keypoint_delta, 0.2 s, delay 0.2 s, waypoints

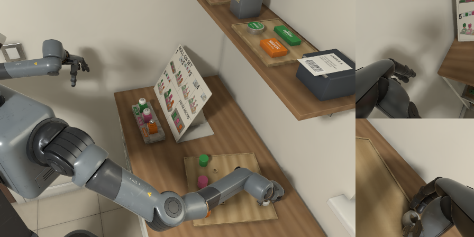R 366 1033 617, 1 100 1, 85 -1 53, 35, tips 17 21 124, 26 72 125, 6 72 124, -13 40 67. L -430 823 1111, 0 100 0, -24 0 -97, 96, tips 17 13 122, 29 -106 123, 6 -107 125, -18 -107 121. Camera 1059, 1 70 72, 100 -2 0

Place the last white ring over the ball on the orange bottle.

R500502499504500504494500497t500506500i500495500m500495500r500500500 L499500499500500501502499501
